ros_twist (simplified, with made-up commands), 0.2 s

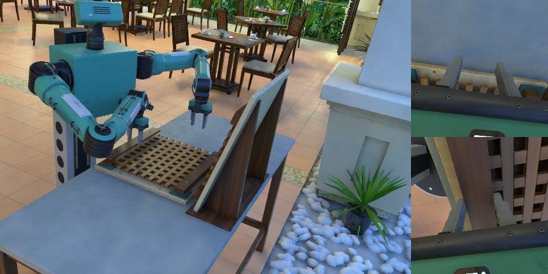R 270 66 75, 0 -1 -100, 96 28 0, 45. L 357 401 107, 1 0 -100, 96 27 1, 53. Base. Camera 1467 -943 863, -56 71 -43, 74 66 13

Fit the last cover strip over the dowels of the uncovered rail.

right_twist: {linear: {x: -0.032, y: 0.027, z: 0.001}, angular: {x: 0.00, y: 0.00, z: 0.00}}
right_gripper: {position: 0.034}
left_twist: {linear: {x: 0.000, y: 0.000, z: 0.000}, angular: {x: 0.00, y: 0.00, z: 0.00}}
left_gripper: {position: 0.053}
cmd_vel: {linear: {x: 0.000, y: 0.000}, angular: {z: 0.00}}
